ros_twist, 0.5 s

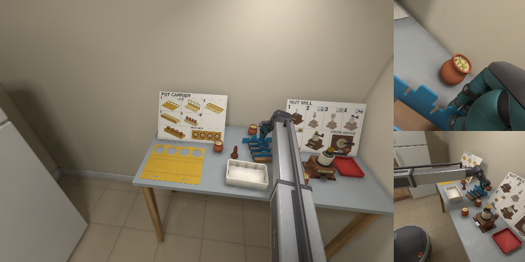R 934 -133 876, -1 0 -100, 99 11 -1, 0, tips 15 41 122, 24 55 121, 6 54 123, -8 29 72, -17 31 63. Camera 41 179 1577, 79 7 -61, 9 -100 0

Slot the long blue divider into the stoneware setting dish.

twist: {linear: {x: -0.055, y: 0.020, z: 0.099}, angular: {x: 0.00, y: -0.01, z: -0.01}}
gripper: {position: 0.000}
thumb: {thumb_x: -0.002, thumb_y: -0.002, thumb_z: 0.002}
index: {index_x: -0.002, index_y: -0.002, index_z: 0.000}
middle: {middle_x: 0.000, middle_y: 0.000, middle_z: 0.000}
ring: {ring_x: 0.000, ring_y: -0.002, ring_z: -0.009}
little: {little_x: -0.001, little_y: 0.000, little_z: -0.008}
